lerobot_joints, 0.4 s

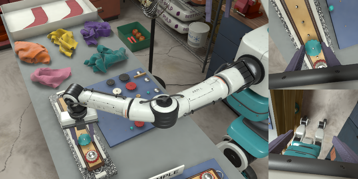R joints 118 22 -96 74 -47 105 -122, 425 -85 280, -29 12 -95, -2 -99 -12, 128. L joints 29 91 -33 54 93 -87 -54, 297 747 51, 0 1 -100, -31 -95 -1, 52. Torso joints 357. Base. Camera -301 909 923, 59 -40 -71, -56 -83 0
{"right_j1.pos": 118.1, "right_j2.pos": 22.2, "right_j3.pos": -96.2, "right_j4.pos": 74.5, "right_j5.pos": -47.5, "right_j6.pos": 105.2, "right_j7.pos": -122.4, "right_grip.pos": 100, "left_j1.pos": 29.1, "left_j2.pos": 90.9, "left_j3.pos": -33.5, "left_j4.pos": 54.2, "left_j5.pos": 92.9, "left_j6.pos": -86.8, "left_j7.pos": -54.2, "left_grip.pos": 41, "t1.pos": 357.2, "forward.pos": 0.0, "left.pos": 0.0, "turn_left.pos": 0.0}

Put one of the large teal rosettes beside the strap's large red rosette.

{"right_j1.pos": 118.1, "right_j2.pos": 22.2, "right_j3.pos": -96.2, "right_j4.pos": 74.5, "right_j5.pos": -47.5, "right_j6.pos": 105.2, "right_j7.pos": -122.4, "right_grip.pos": 100, "left_j1.pos": 28.8, "left_j2.pos": 91.2, "left_j3.pos": -33.8, "left_j4.pos": 54.5, "left_j5.pos": 93.3, "left_j6.pos": -86.3, "left_j7.pos": -54.1, "left_grip.pos": 51, "t1.pos": 357.1, "forward.pos": 0.0, "left.pos": 0.0, "turn_left.pos": 0.0}
